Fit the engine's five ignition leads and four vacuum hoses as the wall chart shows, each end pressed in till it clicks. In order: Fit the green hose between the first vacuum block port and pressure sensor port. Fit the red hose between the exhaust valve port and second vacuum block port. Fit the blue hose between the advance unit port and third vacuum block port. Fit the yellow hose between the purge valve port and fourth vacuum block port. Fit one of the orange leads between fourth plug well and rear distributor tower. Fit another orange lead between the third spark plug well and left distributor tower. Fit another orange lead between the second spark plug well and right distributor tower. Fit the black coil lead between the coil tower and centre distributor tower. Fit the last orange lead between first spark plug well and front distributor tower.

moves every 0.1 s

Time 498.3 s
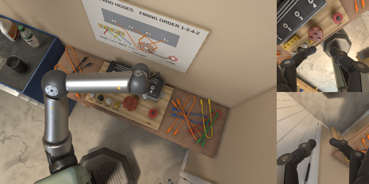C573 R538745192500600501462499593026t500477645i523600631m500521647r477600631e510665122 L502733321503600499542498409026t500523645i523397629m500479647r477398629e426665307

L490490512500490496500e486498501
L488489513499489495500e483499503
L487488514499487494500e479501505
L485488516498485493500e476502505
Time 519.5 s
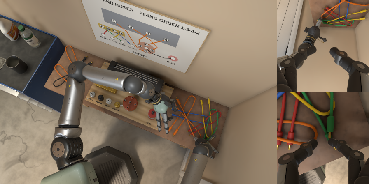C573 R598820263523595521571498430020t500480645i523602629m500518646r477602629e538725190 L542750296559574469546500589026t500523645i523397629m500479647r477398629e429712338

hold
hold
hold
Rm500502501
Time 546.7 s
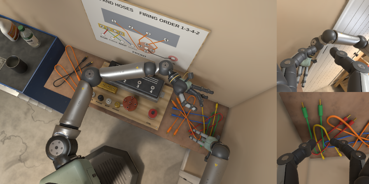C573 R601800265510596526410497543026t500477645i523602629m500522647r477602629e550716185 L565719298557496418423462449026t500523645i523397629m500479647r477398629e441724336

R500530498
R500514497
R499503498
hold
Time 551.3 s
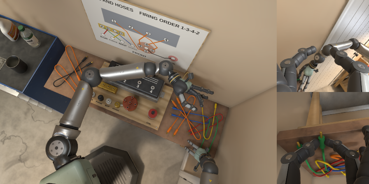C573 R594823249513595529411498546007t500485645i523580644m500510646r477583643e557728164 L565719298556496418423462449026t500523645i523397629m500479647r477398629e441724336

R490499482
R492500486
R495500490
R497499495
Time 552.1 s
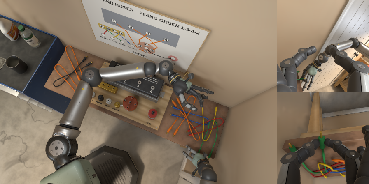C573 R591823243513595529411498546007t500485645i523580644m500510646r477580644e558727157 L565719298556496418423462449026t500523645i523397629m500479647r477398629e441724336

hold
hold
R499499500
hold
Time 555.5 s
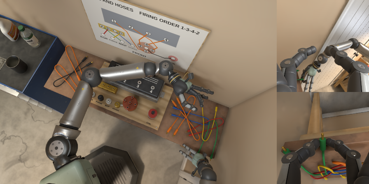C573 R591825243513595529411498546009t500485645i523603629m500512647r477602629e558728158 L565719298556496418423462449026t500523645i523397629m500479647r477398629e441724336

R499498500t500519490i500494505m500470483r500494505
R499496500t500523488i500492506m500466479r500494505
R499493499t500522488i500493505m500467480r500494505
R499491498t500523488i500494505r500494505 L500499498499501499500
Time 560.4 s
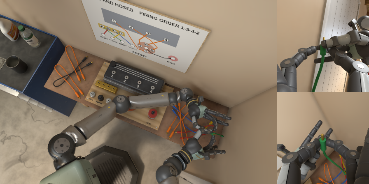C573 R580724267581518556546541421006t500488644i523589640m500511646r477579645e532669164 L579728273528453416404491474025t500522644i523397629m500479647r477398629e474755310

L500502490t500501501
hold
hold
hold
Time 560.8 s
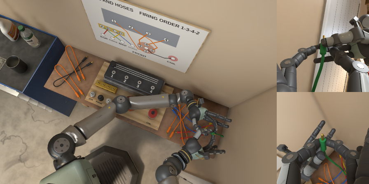C573 R580724268581518556546541421006t500488644i523589640m500511646r477579645e532669165 L579729271528453416404490473026t500523645i523397629m500479647r477398629e474756309

Lt500498500m500502500
L498498500t500494500m500505500
Lm500505500
Lt500495500m500505500
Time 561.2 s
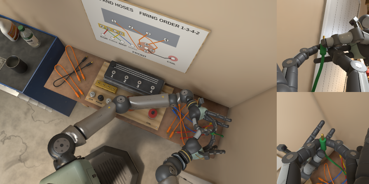C573 R580724268581518556546541421006t500488644i523589640m500511646r477579645e532669165 L579729271528453416404490473018t500518645i523397629m500483647r477398629e474755309

Lt500494500m500506500
Lt500495500m500505500
Lt500495500m500506500
Lt500500499m500503500
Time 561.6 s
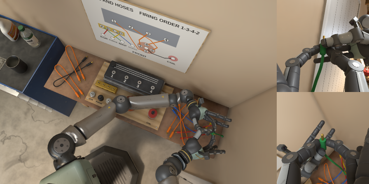C573 R580724268581518556546541421006t500488644i523589640m500511646r477579645e532669165 L579729272528453416404490473010t500515646i523397629m500487647r477398629e474755309

Lt500484492i500503502m500525487r500501501
Lt500469481i500506505m500544467r500504504
Lt500459470i500506505m500553447r500507506
Lt500461471i500506505m500552448r500508506
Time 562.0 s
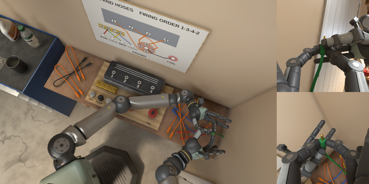C573 R580724268581518556546541421006t500487644i523589640m500511645r477579645e532669165 L579729271528453416404490473005t500512644i523402633m500489646r477402633e474755309

Li500506505m500553448r500507505
Rt500517491m500474486 Lt500463473i500507505r500506505
Rt500506498m500490497 Li500507504r500507504
Rt500499500m500500501 Li500507504r500507504
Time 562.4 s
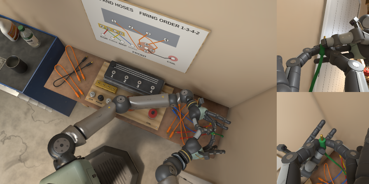C573 R580724268581518556546541421007t500486645i523589640m500511646r477579645e532669165 L579729272528453416404490473005t500511643i523411639m500489646r477411639e474755309

Rm500501500 Li500507504m500553447r500506504
Rt500500499m500501500 Li500507504r500507504
Rt500500499m500501499 Li500507504r500507504
Rt500498499m500502499 Li500506503r500504502
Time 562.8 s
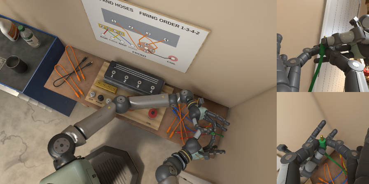C573 R580724268581518556546541421011t500484644i523589640m500513646r477579645e532669165 L579729271528453416404490473005t500511643i523418643m500489646r477418644e474755309

Rt500493500i500504497m500507500r500508496 Li500505502r500502501
Rt500492500i500509493m500508500r500514492
Rt500494501m500506501r500514492
Ri500507495r500511492
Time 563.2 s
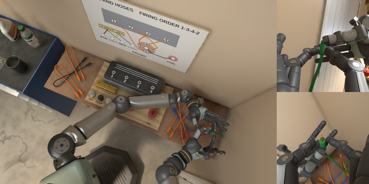C573 R580724268581518556546541421025t500478645i523594637m500520646r477592638e532669165 L579729272528453416404490473005t500511643i523422645m500489646r477419644e474756309

Rt500499500r500508494
R496499498i500504497r500507494
R486497491i500505496r500507494
R475498483501500500500i500505495
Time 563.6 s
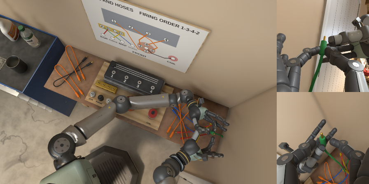C573 R577724265581518556546541421026t500477645i523599633m500521646r477600631e531668164 L579729272528453416404490473005t500511643i523422645m500489646r477419644e474756309

R470509480504502504500e494495505
R473523483509504510500i500503497e496500516 L500499500500500501500
R484533493517507519500i500504496r500501499e505510521 L508502507495498508500
R495537503524511527500i500504496e514520520 L516506514490495516500t500464475m500553446r500501500
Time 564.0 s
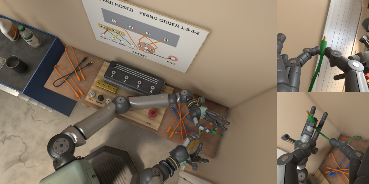C573 R568734260581524554529563428026t500477645i523599633m500521646r477602629e530668169 L582730274533452419406481472005t500511643i523422645m500489646r477419644e474756309

R502535507527514530500e517524516 L521509518484493523500
R503532507527515529500e517524512 L522508519479492527500
R502528506527516528500e516523510 L520507518476492527500r500502501
R502526506527518528500e514521510 L519507517474491525500e487513505
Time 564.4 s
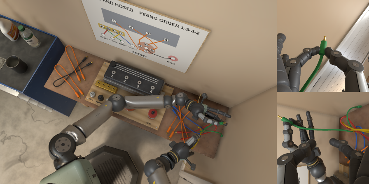C573 R570749264579538548482590459026t500477645i523598633m500521646r477603629e536677175 L592734283561447440424439476005t500511643i523422645m500489646r477421645e468762313

R503525506527519527500i500504496e506513511 L521506518473492523500e492513500
R503526507526520527500e505513511 L522504520473492520500
R503525507525521526500 L516497519480494514500
R504525506526523525500 L509491516488496508500
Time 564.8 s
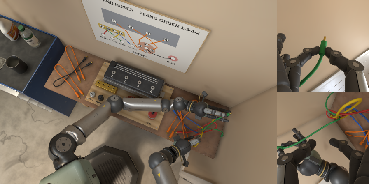C573 R571760267575551541441581507026t500477645i523598633m500521646r477603629e540684179 L601734292579449465444417494005t500511643i523422645m500489646r477422645e465766313

R504525506525524524500i500506494 L500487510495498504500
R504526507524525524500 L493484503
R504527507524527523500i500504496e504517512 L491485501
R504528507523528522500i500504496e501514514 L493488500
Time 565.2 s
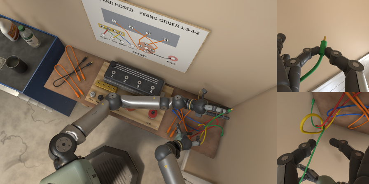C573 R574773270570563533432546556026t500477645i523599633m500521646r477603629e543694183 L599729294580450467446416496005t500511643i523422645m500489646r477422645e463765316

R504529508523529521500e504522513 L495492499
R504533507522529521500i500504496e507531512
R505537507519527518500 Lm500554445
R504539506515523514500
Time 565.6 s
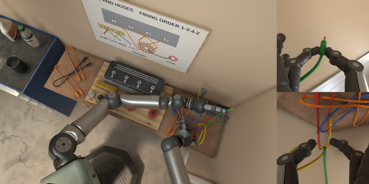C573 R576788273563573526455507589026t500477645i523598633m500521646r477603629e545705189 L599728294580450467446416496005t500511643i523422645m500489646r477422645e462764317

R501537503509514508500
R499531500i500504496
R499517498
hold
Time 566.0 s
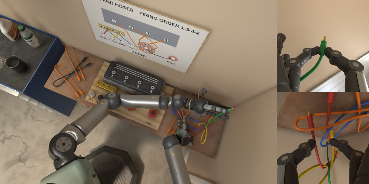C573 R576800274562575525462500593026t500477645i523598633m500521646r477603629e547715192 L598728294580450467446416496005t500511643i523422645m500489646r477422645e462764317

hold
Ri500504496
hold
Lt500465476m500554444
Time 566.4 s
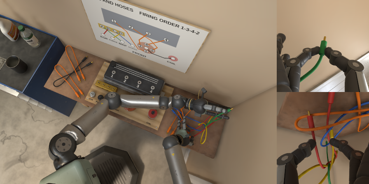C573 R576799274562575525462500593026t500477645i523598633m500521646r477603629e547715191 L598728294580450467446416496005t500511643i523422645m500489646r477422645e462764317

hold
R499499499i500504496
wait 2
R491486496501499499500 L501497499503500507500
R483471493501497499500e500482492 L502497498506500515500
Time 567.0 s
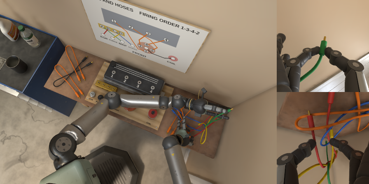C573 R575798274562574526462500592026t500477645i523597634m500521646r477603629e547713191 L599729294582454466450414495005t500511643i523422645m500489646r477422645e461763318

R481457492502492497500i500504496e502472481 L500494498508500518500
R483450492503487494500e503470473 L500496497508500518500
R491446495504486493500e504472468 L502496498508500518500
R500449501504487494500e503478470 L503498497507500517500
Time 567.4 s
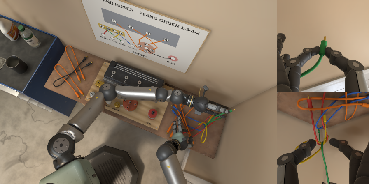C573 R568777272562568539447500585026t500477645i523597634m500521646r477603629e548701180 L600728293591481462474405484005t500511643i523422645m500489646r477422645e458749326

R510459508503491496500 L502498499504500511500
R514471512501495498500i500504497
R510486509500498499500
hold
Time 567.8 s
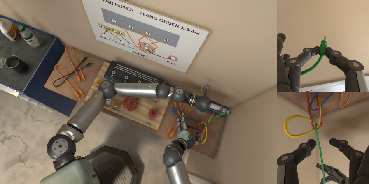C573 R573764276561565546439500580026t500477645i523598633m500521646r477603629e548696175 L601728293592491462483403481005t500511643i523422645m500489646r477422645e458744327

Ri500504496
Lt500465477m500554443
Ri500504497
R499499498
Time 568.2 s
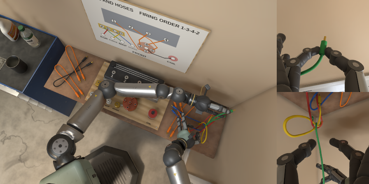C573 R573764276561565546439500579026t500477645i523599632m500521646r477603629e548696175 L601728293592491462483403481005t500511643i523422645m500489646r477422645e458744327

hold
hold
R508499501500498500500
R521500504500495500500
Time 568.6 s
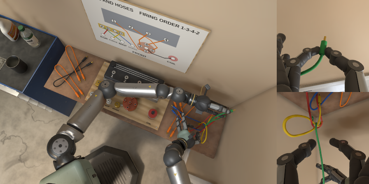C573 R574764276560565547438501579026t500477645i523603629m500521646r477603629e548697174 L601728293592491462483403481005t500511643i523422645m500489646r477422645e458744327

R532502508500492500500
R537504512500490500500e508514489
R534504515501491500500e505512497
R527504518501493500500
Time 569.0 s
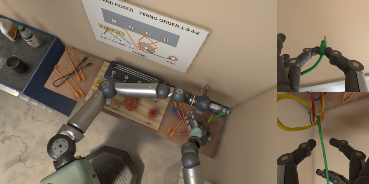C573 R589766282554565554429500570026t500477645i523603629m500521647r477603629e551701170 L601728293592491462483403481005t500511643i523422645m500489646r477422645e458744327

R519504518
R514503516 Lm500554442
R508502511
hold
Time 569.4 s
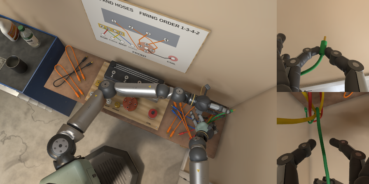C573 R596768289552565556427500568026t500477645i523603629m500521647r477603629e551705175 L601728293592491462483403481005t500511643i523422645m500489646r477422645e458744327

R500499499
hold
hold
Rt500503500m500496500
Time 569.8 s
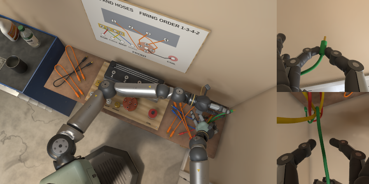C573 R596768289552565556427500568026t500477645i523603629m500521647r477603629e551705175 L601728293592491462483403481005t500511643i523422645m500489646r477422645e458744327

Rt500504500m500495500
hold
Rt500504500m500495500 Lt500466478m500553441
Rt500504500m500495500
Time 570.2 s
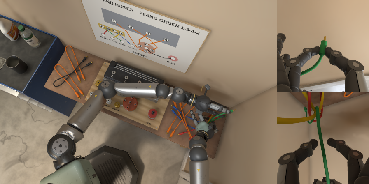C573 R596768289552565556427500568016t500481645i523603629m500515647r477603629e551705175 L601728293592491462483403481005t500511643i523422645m500489646r477422645e458744327

Rt500504500m500495500
Rt500504500m500495500
Rt500504500m500495500
Rt500504500m500495500
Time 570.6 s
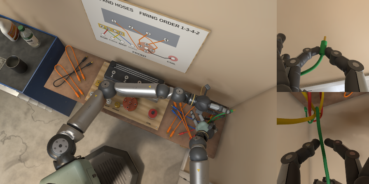C573 R596768289552565556427500568006t500486645i523603629m500510647r477603629e551705175 L601728293592491462483403481005t500511643i523422645m500489646r477422645e458744327

Rt500504500m500495500
Rt500504500m500495500
Rt500504500
Rt500504501
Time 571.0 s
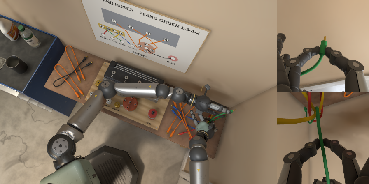C573 R596768289552565556427500568000t500489645i523603629m500505647r477603629e551705175 L601728293592491462483403481005t500511643i523422645m500489646r477422645e458744327

Rt500504501
Rt500503500
Rt500507497i500497502m500488495r500498502
R499500499t500503498i500494505m500493497r500495504 L499497498
R500501499i500494505m500494497r500494505 L499495498
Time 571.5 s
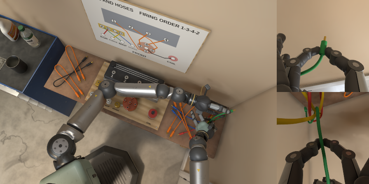C573 R596768289552565556427500568000t500491645i523600631m500505647r477601630e551705175 L601728293592491462483403481005t500511643i523422645m500489646r477422645e458744327

R501504500r500494505 L499491498
R501507500t500504498i500495504m500494497r500495504 L499487499
R501511501i500495504r500495504 L499482499
R503513501t500503499i500495504m500495498r500495503 L500480498
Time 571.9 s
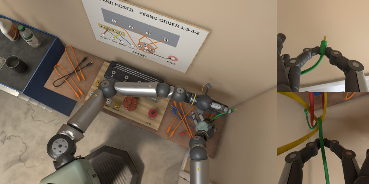C573 R597771289552565556427500568000t500491645i523595635m500505647r477595636e551707176 L601723293592491462483403481005t500511643i523422645m500489646r477422645e458742327

R504516501 L500476498
R504518502 L500474498
R504519502m500493497e500512508 L500471498
R503521502t500512494m500480490e499511508 L500468498t500463473m500553449
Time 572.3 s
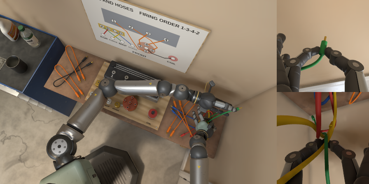C573 R599779291552565556427500568000t500491645i523592638m500505647r477591638e552712178 L601713293592491462483403481005t500511643i523422645m500489646r477422645e460736327

R504521502t500521488i500499501m500467479r500498502 L500469498
R504520502t500525485i500497502m500464474r500495503 L500471498
R504519501t500524486i500496503r500494504 L500473498
R503517501i500497502m500465475r500493504 L500474498
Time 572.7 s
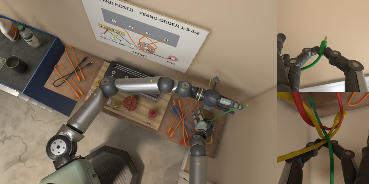C573 R601788292552565556427500568000t500492644i523590639m500503646r477587640e552717181 L602701293592491462483403481004t500509642i523422645m500487647r477422645e462730326

R503514501i500497502r500493504 L500478497m500555447
R502511501i500499500r500493503 L499482498
R502509500r500495503 L499487499
R501505500r500496502 L499491499
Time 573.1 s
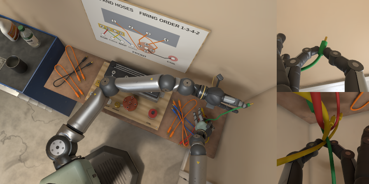C573 R603794293552565556427500568000t500492644i523584643m500503646r477580644e552721182 L602693292592491462483403481004t500509642i523422645m500487647r477422645e463725325

Rr500498501 L499495498
R499500499i500505497
hold
hold
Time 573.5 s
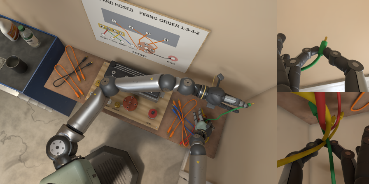C573 R603794293552565556427500568000t500492644i523586642m500503646r477578645e552721183 L602692292592491462483403481004t500509642i523422645m500487647r477422645e463725324

hold
L499487499
L499476499
L499470498
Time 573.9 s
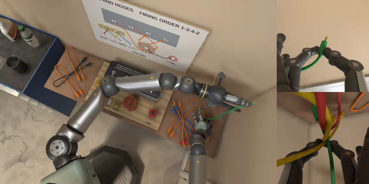C573 R603794293552565556427500568000t500492644i523588640m500503646r477578645e552721183 L602687293592491462483403481004t500509641i523422645m500487647r477422645e464722324

L499471497
L498470499
L498471499
L498472498t500467476m500556445
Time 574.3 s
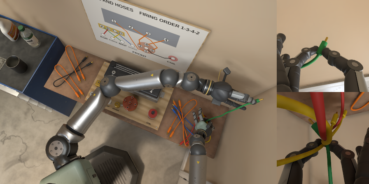C573 R603794293552565556427500568000t500492644i523588640m500503646r477578645e552721182 L602676292592491462483403481004t500505640i523422645m500484648r477422645e466715321

L498475498t500470479m500558444
L498482499
hold
hold
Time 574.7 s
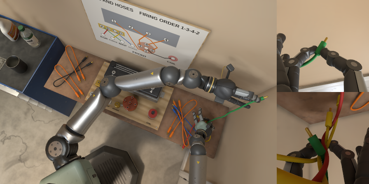C573 R603794293552565556427500568000t500492644i523588640m500503646r477578645e552721182 L602670292592491461482403481003t500504639i523422645m500483649r477422645e467710319

hold
hold
L499499498
hold
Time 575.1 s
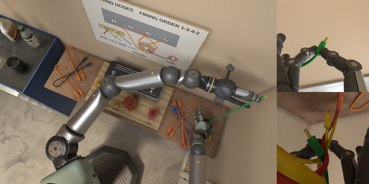C573 R603794293552565556427500568000t500492644i523588640m500503646r477578645e552721183 L602670292592491462483403481003t500504639i523422645m500483649r477422645e467710319

hold
hold
hold
hold
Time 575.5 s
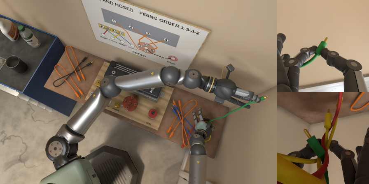C573 R603794293552565556427500568000t500492644i523588640m500503646r477578645e552721183 L602670292592491462483403481003t500504639i523422645m500483649r477422645e467710319

hold
hold
hold
hold
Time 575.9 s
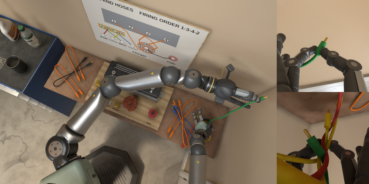C573 R603794293552565556427500568000t500492644i523588640m500503646r477578645e552721183 L602670292592491462483403481003t500504639i523422645m500483649r477422645e467710319

hold
hold
hold
L499491499
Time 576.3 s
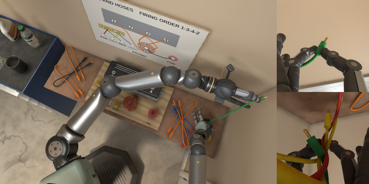C573 R603794293552565556427500568000t500492644i523588640m500503646r477578645e552721183 L602670292592491462483403481003t500504639i523422645m500483649r477422645e467710319

L498485499
L498481497
L498481498
L498481498
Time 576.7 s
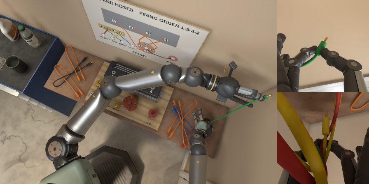C573 R603794293552565556427500568000t500492644i523588640m500503646r477578645e552721183 L602664292592491462483403481003t500504639i523422645m500483649r477421645e468706317

L498481499
L499482499
L499482498
L498489498
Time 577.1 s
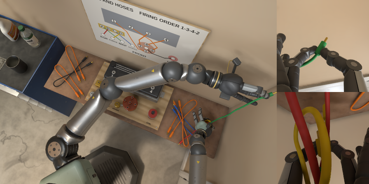C573 R603794293552565555427500568000t500492644i523588640m500503646r477578645e551721183 L603657292592491461483403481003t500504639i523422645m500483649r477421645e469701314

hold
L498498499
hold
hold
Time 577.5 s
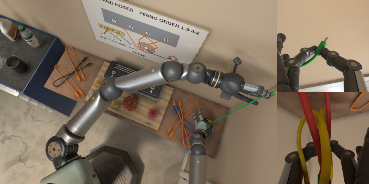C573 R603794293552565555427500568000t500492644i523588640m500503646r477578645e551721183 L602656292592491462483403481003t500504639i523422645m500483649r477421645e469700313

hold
Rt500516491i500503498m500474483r500505498
Rt500497498i500508494m500499495r500514492
Rt500481500i500513490m500521500r500523486
